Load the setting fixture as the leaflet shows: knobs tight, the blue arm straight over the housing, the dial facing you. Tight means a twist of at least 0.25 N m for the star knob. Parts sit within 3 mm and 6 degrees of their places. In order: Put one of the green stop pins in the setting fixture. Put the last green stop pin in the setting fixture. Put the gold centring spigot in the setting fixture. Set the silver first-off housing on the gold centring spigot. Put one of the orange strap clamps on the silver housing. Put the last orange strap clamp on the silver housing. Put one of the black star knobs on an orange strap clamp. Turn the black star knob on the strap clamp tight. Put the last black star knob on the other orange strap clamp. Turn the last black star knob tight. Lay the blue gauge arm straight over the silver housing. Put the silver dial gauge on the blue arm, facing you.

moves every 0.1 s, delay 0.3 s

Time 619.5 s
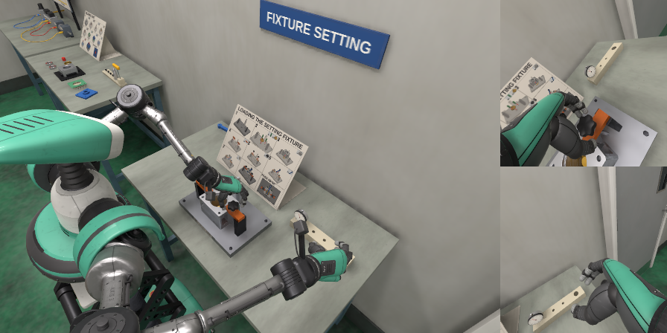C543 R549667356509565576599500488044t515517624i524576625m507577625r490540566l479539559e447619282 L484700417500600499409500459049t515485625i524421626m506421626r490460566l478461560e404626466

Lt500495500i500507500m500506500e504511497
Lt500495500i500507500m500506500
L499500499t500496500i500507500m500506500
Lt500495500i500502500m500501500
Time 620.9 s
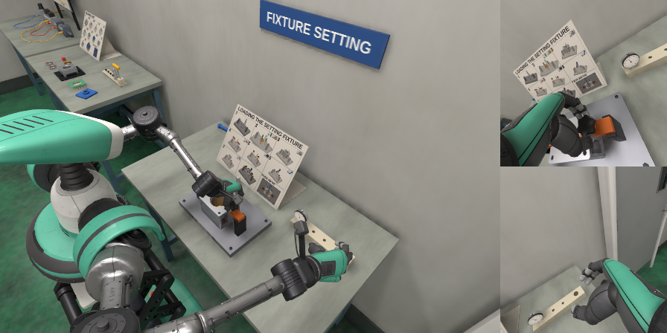C543 R549667356509565576599500488044t515517624i524576625m507577625r490540566l479539559e447619282 L484700417500600500446500416031t515477624i524431626m506431625r490460561l479461555e413641459

L499500499500526501500e489520523
L499500499500545501500
L499500500500555500500i498511497r500499499l500499499
L499499500500558500500
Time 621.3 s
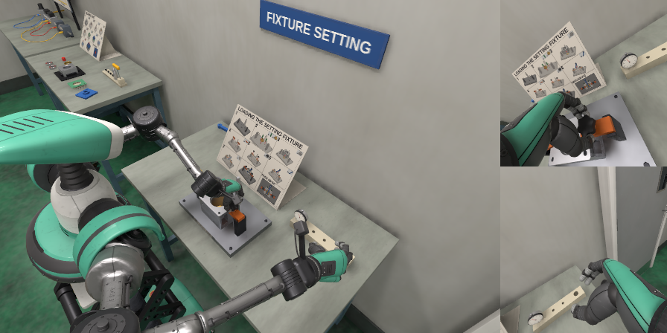C543 R549667356509565576599500488044t515517624i524576625m507577625r490540566l479539559e447619282 L484700417500600501441500419031t515477624i525431626m506431625r490460558l479460553e413641460

L499499500499558500500
L499500500499557500500r499499499l500499499
L499499500499554500500
L499499500500552499500
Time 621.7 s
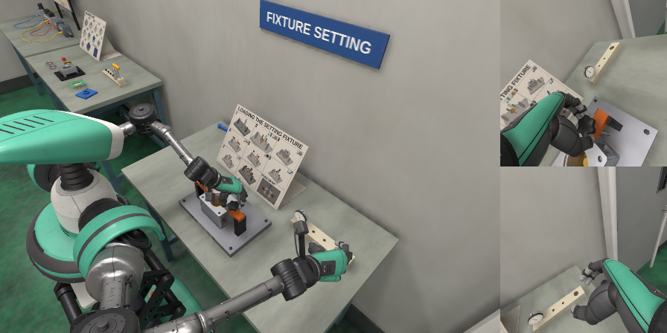C543 R549667356509565576599500488044t515517624i524576625m507577625r490540566l478539559e447620282 L484700417499600501402499481031t515477624i524431626m506431625r490459557l478459552e404647474

L499499500499550499500
L499500501499550500500
L499500501500551501500e516513485
L499500501500554500500
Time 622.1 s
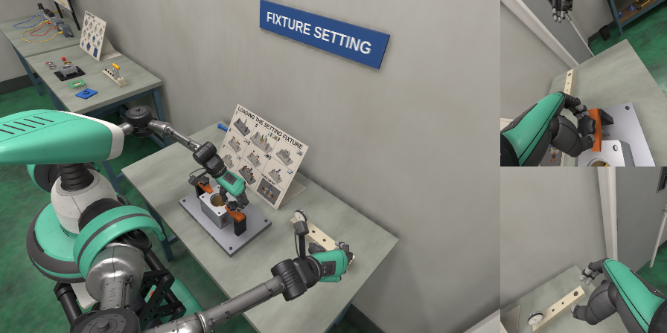C543 R549667356509565576599500488044t515517624i524576625m507577625r490540566l479539559e447620282 L484700416500600501419499558031t515477624i524431626m506431625r490458556l478458551e397655481

L499500501500556500500e532504466
L499500500500558501500e535492456
L499500500500556500500e538481449
L500500501500554500500
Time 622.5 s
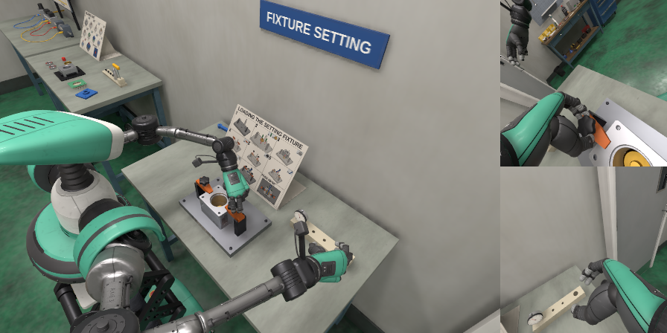C543 R549667356509565576599500488044t515517624i524576625m507577625r490540566l479539559e447620282 L484700416500600500478500598031t515477624i524431626m506431625r490458556l478458551e405660472

L500499501501543500500t501491499i499506499m500504499
L499499500501524500500t500499500i500501500m500501500
Lt499500500i500499500m500499500
Lt499500500i500498500m500498500
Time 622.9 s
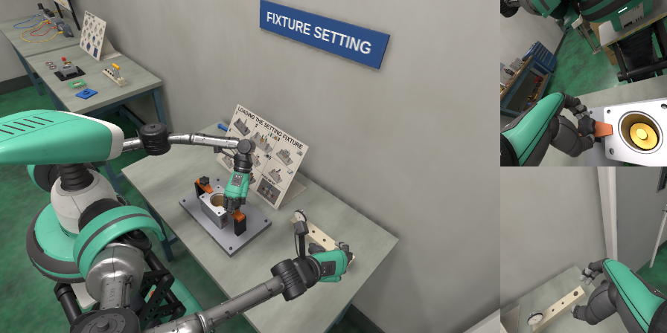C543 R549667356509565576599500488044t515517624i524576625m507577625r490540566l479539559e447619282 L484700416500600499548501588032t515478624i524431626m506431625r490458556l478458551e418654450

Lt499501500i500497500m500497500
Lt500502500i500497500m500497500
Lt500507500i500491500m500491500r500501502l500501501
Lt500506500m500493500r500502506l501502505
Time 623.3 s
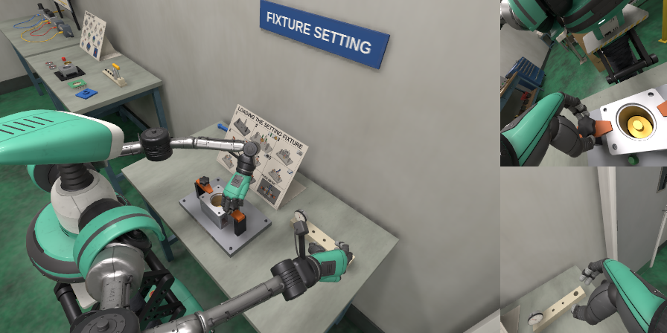C543 R549667356509565576599500488044t515517624i524576625m507577625r490540566l479539559e447620282 L484700416500600500554500584036t515480624i524429626m506429625r490458556l478458551e419654447

L500500501t500503500i499495500l500501503
Ll501501505
L500500500500491500500r500500502l501501504
L500500500500473500500r500500502e484503539
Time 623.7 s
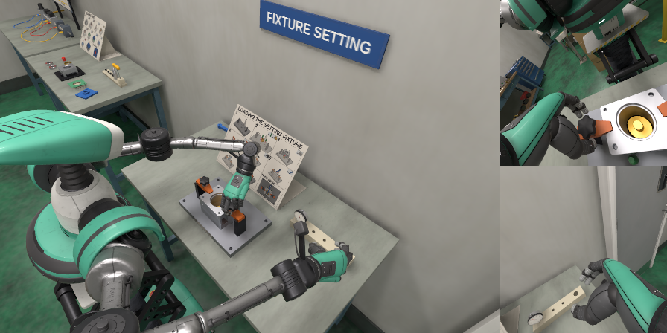C543 R549667356509565576599500488044t515517624i524576625m507577625r490540566l479539559e447620282 L484700416500600500554500584049t515486624i524421626m506421626r490460560l478460554e419654447

L500499501500456500500r500500502
L499499502500447499500r500500502l500500501
L499499500499444499500r500500502e462499554
L499499500499443499500
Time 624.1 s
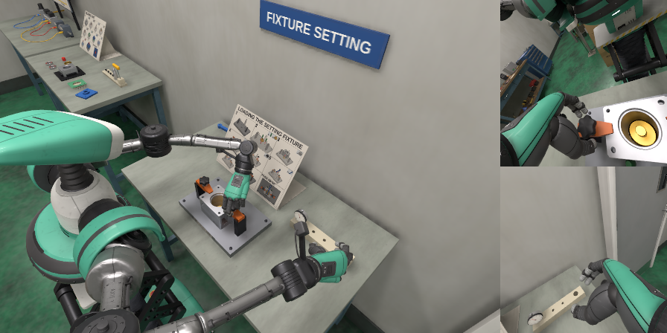C543 R549667356509565576599500488044t515517624i524576625m507577625r490540566l479539559e447620282 L484700416499600501533499594050t515486624i524421626m506421626r490460564l479461558e417655453

L499498499498444499500
L499498499498448499500e476471522
L499498499499452499500
L500499499500455499500
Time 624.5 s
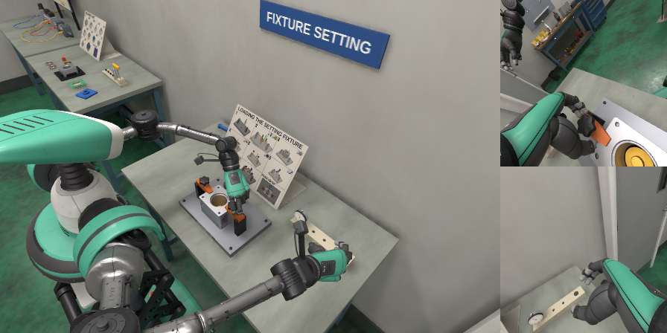C543 R549667356509565576599500488044t515517624i524576625m507577625r490540566l479539559e447620282 L484700417499600502459498591050t515486624i524421626m506421626r490460566l478461559e404654474

L499500499500456499500e497477498
L500500499499455499500e505497495
L500500499499450500500
L501499500500445500500
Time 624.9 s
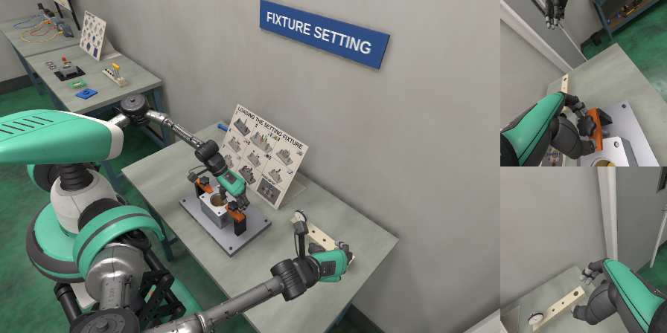C543 R549667356509565576599500488044t515517624i524576625m507577625r490540566l479539559e447619282 L484700416499600501412499547050t515486624i524421626m506421625r490460566l478461559e396641480

L500499499501443500500
L500499499501443500500
L501500499501443500500e532520464
L500501500500447500500t500496500i500504500m500504500e529529466
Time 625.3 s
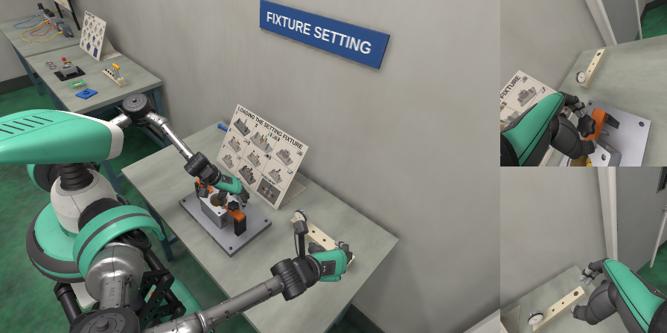C543 R549667356509565576599500488044t515517624i524576625m507577625r490540566l479539559e447619282 L484700416499600500405499470050t515486624i524421626m506421626r490460566l478461559e403637472

L498501500500466501500t500495500i500506500m500505500
L499500501501486501500t500495500i500506500m500505500
Lt500496500i500507500m500505500
Lt500496500i500507500m500505500
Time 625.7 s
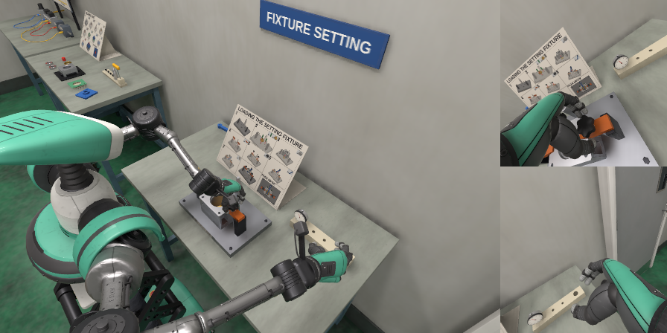C543 R549667356509565576599500488044t515517624i524576625m507577625r490540566l479539559e447619282 L484700416501600499441500419046t515484624i524423626m506423625r490460566l478461559e412643462

Lt500496500i500507500m500505500
L499500499t500496500i500502499m500501500
Lt500496499i500505498m500502499
Lt501490498i499508498m500505498r500499498l501500498
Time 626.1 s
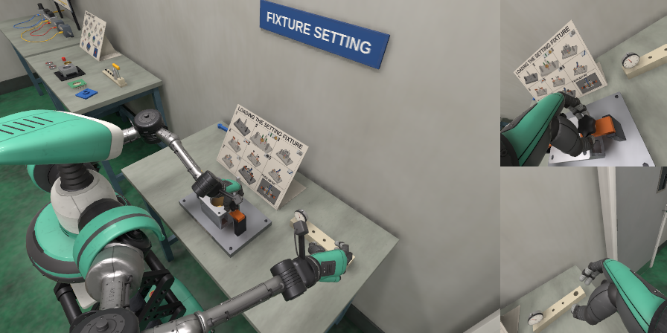C543 R549667356509565576599500488044t515517624i524576625m507577625r490540566l479539559e447620282 L484700417500600500446500416035t515479625i524430626m506429626r490460566l478461559e414644459

Lt501484496i498512497m500509497r500500497
Lt501484496i498512497m500509497r500500497l501500497
Lr500500497
Lr500500497l500500498
Lr500500497l500500498
Lr500499497l500499498
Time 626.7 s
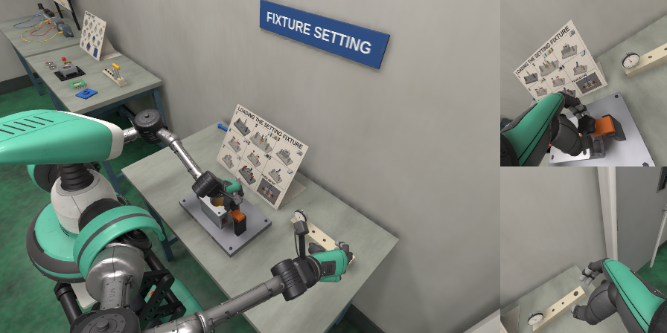C543 R549667356509565576599500488044t515517624i524576625m507577625r490540566l479539559e447620282 L484700416500600500446500416031t515477624i524430626m506430625r490460563l479461556e414644459

hold
L499499499500513500500r500499497l500499498
L499499499500535500500e484509527
L499499500500551500500
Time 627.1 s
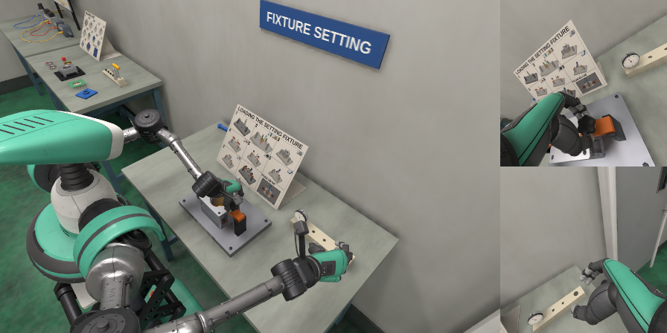C543 R549667356509565576599500488044t515517624i524576625m507577625r490540566l479539559e447620282 L484700416500600500446500416031t515476624i524430626m506430625r490460559l479460554e414644459

L499499500499557500500r500499499l500499498
L499499500500557500500
L499499500500557500500
L499499500500556500500r499498499
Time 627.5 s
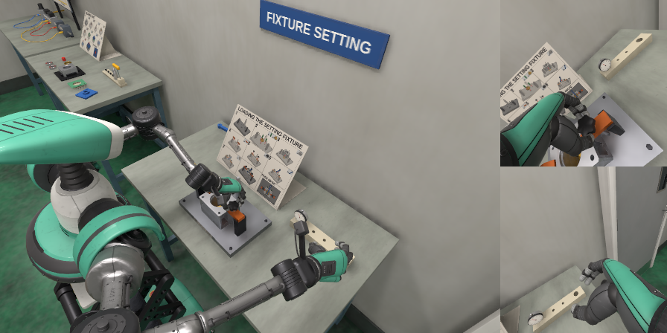C543 R549667356509565576599500488044t515517624i524576625m507577625r490540566l479539559e447619282 L484700416499600501413500451031t515477624i524430626m506430625r490459557l478459552e408647468

L499499500499553500500
L499499500499551500500
L500499500499550500500
L500499500499550500500
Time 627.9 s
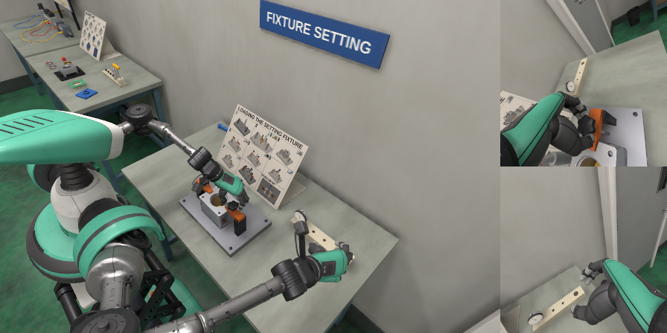C543 R549667356509565576599500488044t515517624i524576625m507577625r490540566l479539559e447619282 L484700416499600501403499526031t515477624i524431626m506430625r490457556l478458550e398651479

L499500500499552500500e519511482
L499500500500555500500
L500499500500557500500e533498463
L499500500500557500500e536488455
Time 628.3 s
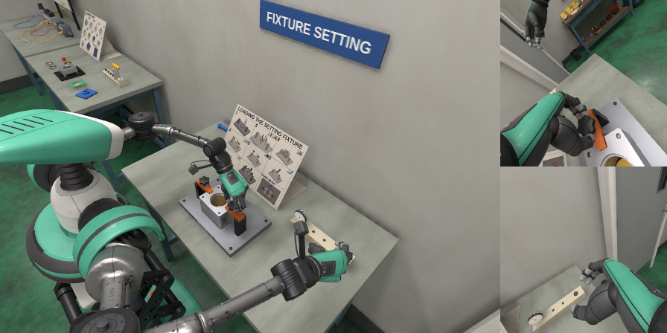C543 R549667356509565576599500488044t515517624i524576625m507577625r490540566l479539559e447619282 L484700416499600501442499581031t515477624i524431625m506430625r489457556l478458550e398658479

L499500500500555500500e537481446
L500500500501552500500t501486497i499509498m500506498e534480436
L500499499501536500500t501494499i500504499m500503499
L499499499501517500500t500501500i500499500m500499500
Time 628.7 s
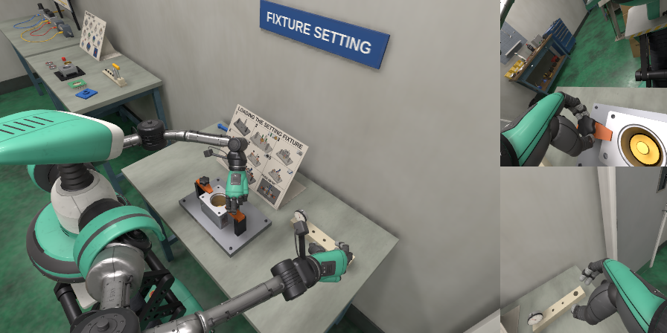C543 R549667356509565576599500488044t515517624i524576625m507577625r490540566l479539559e447619282 L484700416500600500525500597031t515477624i524431625m506431625r489457556l478458550e414656460

Li500498500m500498500
Lt499500500i500497500m500497500
L500500501t499500500i500497500m500497500
Lt500503500i500495500m500495500
